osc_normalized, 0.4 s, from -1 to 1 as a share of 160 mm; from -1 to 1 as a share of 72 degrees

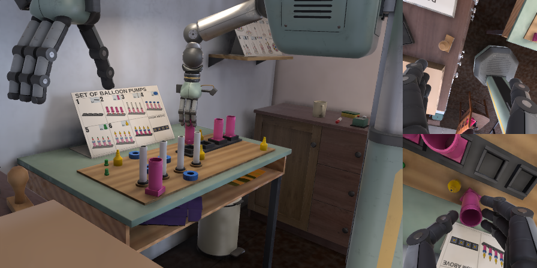R 560 -411 96, 0 0 -100, -27 96 0, 37, tips 0 -28 144, 23 25 146, 0 26 146, -23 25 147. L 333 353 323, 0 0 -100, 0 -100 0, 126, tips 0 76 145, 23 -74 147, 0 -74 147, -23 -74 147. Base. Camera -74 724 398, 44 -86 -26, -88 -47 5

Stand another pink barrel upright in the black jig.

[-0.006, 0.002, -0.036, 0.000, 0.000, 0.000, 0.73, 0.000, 0.025, -0.009, 0.000, -0.002, -0.003, 0.000, -0.004, -0.005, 0.000, -0.012, -0.003, -0.003, 0.001, 0.001, 0.000, 0.000, 0.000, -1.00, 0.000, 0.000, 0.000, 0.000, 0.000, 0.000, 0.000, 0.000, 0.000, 0.000, 0.000, 0.000, 0.000, 0.000, 0.000]
